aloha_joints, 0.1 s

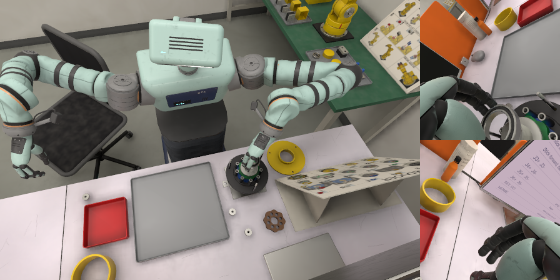R joints 118 141 -67 130 127 -100 75, 379 -461 243, 1 0 -100, 90 -44 0, 19, tips 13 24 104, 20 55 105, 5 56 105. L joints 103 87 -54 135 116 -76 55, 458 134 176, 1 -1 -100, -70 72 -1, 47, tips 13 -8 104, 20 -68 105, 5 -69 105. Torso joints 83. Base. Camera 732 -68 832, -49 12 -86, 23 97 1
[1.802, 1.514, -0.937, 2.355, 2.020, -1.326, 0.954, 0.58, 0.013, -0.008, 0.104, 0.020, -0.068, 0.105, 0.005, -0.069, 0.105, 2.061, 2.463, -1.177, 2.265, 2.215, -1.740, 1.307, 0.24, 0.013, 0.024, 0.104, 0.020, 0.055, 0.105, 0.005, 0.056, 0.105, 0.083, 0.000, 0.000, 0.000]

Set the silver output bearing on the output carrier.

[1.755, 1.523, -0.945, 2.377, 1.966, -1.294, 0.945, 0.40, 0.014, -0.026, 0.102, 0.019, -0.058, 0.104, 0.005, -0.060, 0.104, 2.061, 2.463, -1.176, 2.265, 2.214, -1.741, 1.307, 0.24, 0.013, 0.024, 0.104, 0.020, 0.055, 0.105, 0.005, 0.056, 0.105, 0.083, 0.000, 0.000, 0.000]
